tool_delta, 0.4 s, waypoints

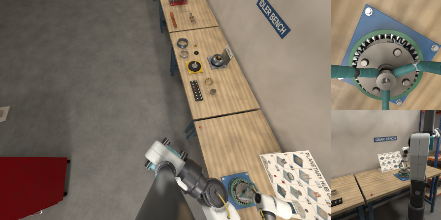R 568 1049 -233, 0 100 0, 99 0 13, 28, tips 0 -20 167, 18 10 167, -19 10 167. Base. Camera 1121, 0 93 37, 100 0 0

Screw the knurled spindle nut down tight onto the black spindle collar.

R498501500500500623485t500510494i488497494m510492495 B500500500
